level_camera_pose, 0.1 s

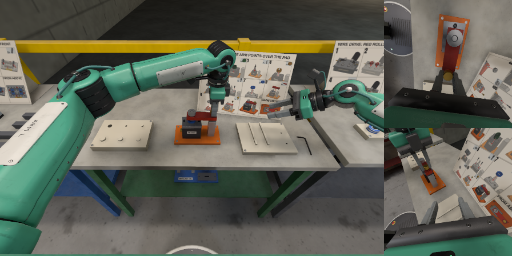R 302 393 469, -74 58 35, 43 0 90, 52. L 84 405 483, 0 100 0, 4 0 100, 23. Base. Head 0 46. Camera 1374, 0 72 69, 100 0 0
R576598367426558535543500590052 L521601371500600500504500600023 B500500500 E500500

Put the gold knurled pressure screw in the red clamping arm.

L521602371500600500514500599000
